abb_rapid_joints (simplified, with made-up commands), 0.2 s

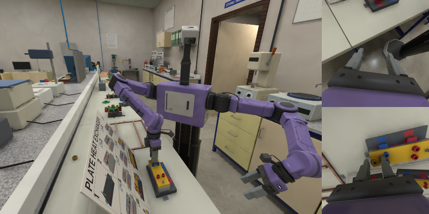R joints 113 16 62 105 86 76 -79, 424 -3 1011, 0 0 -100, 69 73 0, 34. L joints 88 98 81 100 106 88 -116, 413 415 1032, 11 -67 -74, -99 -15 -1, 67. Torso joints 842. Base. Camera 957 326 1505, -83 -46 -33, -49 87 2
T_ROB_R: MoveAbsJ [112.6,15.7,61.8,104.6,85.9,76.2,-78.5], v10, fine, tool0;
T_ROB_R: g_MoveTo 34.0;
T_ROB_L: MoveAbsJ [87.8,97.5,80.6,99.8,106.1,87.7,-115.9], v10, fine, tool0;
T_ROB_L: g_MoveTo 67.0;
Set_torso [842.2];
Set_base [0.0,0.0,0.0];

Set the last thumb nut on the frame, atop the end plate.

T_ROB_R: MoveAbsJ [115.3,18.6,63.4,106.3,88.2,78.9,-79.0], v80, fine, tool0;
T_ROB_L: MoveAbsJ [87.9,97.5,80.6,99.9,106.1,87.6,-115.8], v10, fine, tool0;
